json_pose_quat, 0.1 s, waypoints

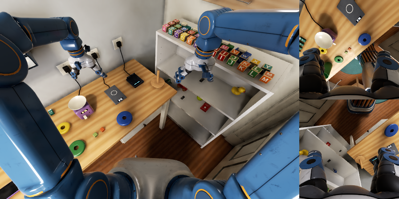R 485 -182 389, 0 0 -100, 0 100 0, 115, tips 0 -72 116, 15 70 117, -15 70 117. L 536 307 347, 0 0 -100, 0 -100 0, 115, tips 0 72 116, 15 -71 117, -15 -71 117. Camera 95 -16 782, 57 4 -82, 5 -100 -1
{"right": {"position": [0.485, -0.182, 0.389], "rotation": [0.001, -0.001, -1.000, 0.000], "gripper": 0.115, "thumb": [0.000, -0.072, 0.116], "index": [0.015, 0.070, 0.117], "middle": [-0.015, 0.070, 0.117]}, "left": {"position": [0.536, 0.307, 0.347], "rotation": [0.001, -1.000, 0.000, 0.002], "gripper": 0.115, "thumb": [0.000, 0.072, 0.116], "index": [0.015, -0.071, 0.117], "middle": [-0.015, -0.071, 0.117]}}

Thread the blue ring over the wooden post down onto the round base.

{"right": {"position": [0.485, -0.182, 0.370], "rotation": [0.000, -0.001, -1.000, 0.000]}, "left": {"position": [0.535, 0.308, 0.328], "rotation": [0.001, -1.000, 0.000, 0.000]}}
